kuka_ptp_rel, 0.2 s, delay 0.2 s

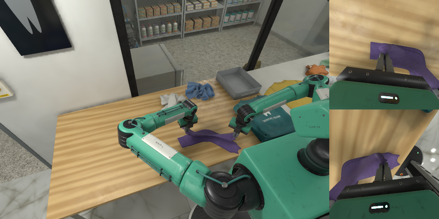R joints 84 39 -108 126 -106 76 -35, 413 -132 90, -1 -1 -100, -82 -58 1, 3. L joints 84 36 -103 104 81 -75 72, 546 135 89, -1 -1 -100, 3 -100 1, 4. Torso joints 677. Base. Camera -24 441 990, 64 -19 -74, -30 -95 -2

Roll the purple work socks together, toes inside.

R: PTP_REL {A1 -0.74, A2 -0.41, A3 -0.37, A4 -0.23, A5 -0.95, A6 -0.29, A7 0.49}
R: GRIP(0.0)
L: PTP_REL {A1 -0.54, A2 0.25, A3 -0.28, A4 0.19, A5 -0.66, A6 0.44, A7 0.14}
L: GRIP(6.4)
